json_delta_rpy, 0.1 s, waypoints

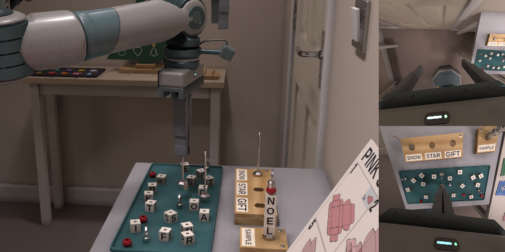R 559 -446 113, 0 0 -100, -39 -92 0, 2. L 691 -4 314, 0 0 -100, 0 -100 0, 128. Camera 485 -1440 468, 8 95 -29, 100 -9 0

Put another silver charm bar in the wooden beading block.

{"right": {"position": {"x": 11.3, "y": 0.0, "z": 83.8}, "rotation": {"roll": 0.1, "pitch": 0.0, "yaw": 0.7}, "grip": 0.00}, "left": {"position": {"x": 0.0, "y": 0.4, "z": 0.1}, "rotation": {"roll": -0.1, "pitch": -0.1, "yaw": 0.0}}}
